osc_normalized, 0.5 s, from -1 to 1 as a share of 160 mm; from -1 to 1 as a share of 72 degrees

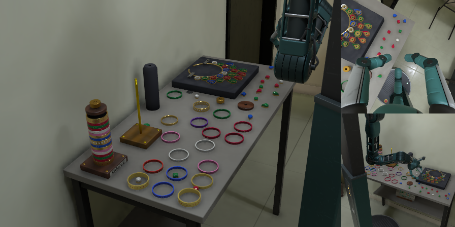R 319 -238 179, 37 -38 -85, -87 -46 -18, 36, tips 0 -27 152, 23 13 152, -23 13 152. Base. Camera -611 873 739, 73 -48 -49, -57 -82 -5

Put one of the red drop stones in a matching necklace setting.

[-0.004, -0.002, 0.000, 0.000, 0.000, 0.000, 0.50, 0.000, 0.000, 0.000, 0.000, 0.000, 0.000, 0.000, 0.000, 0.000, 0.330, 0.011, 0.054]
